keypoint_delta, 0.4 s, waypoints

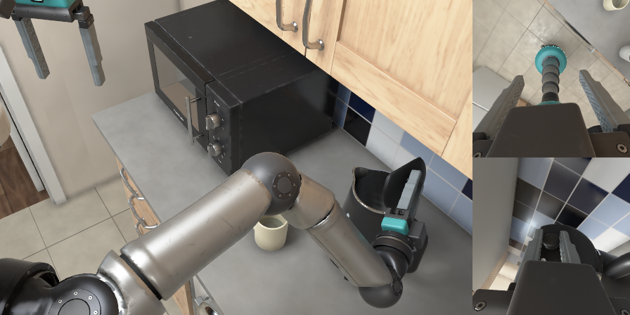R 336 658 567, 47 -10 88, 36 93 -9, 23. L -252 408 572, 0 100 0, 98 0 -20, 80. Camera 1861, 0 72 69, 100 1 0

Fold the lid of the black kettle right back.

R504510493512483487502477498 L500500500
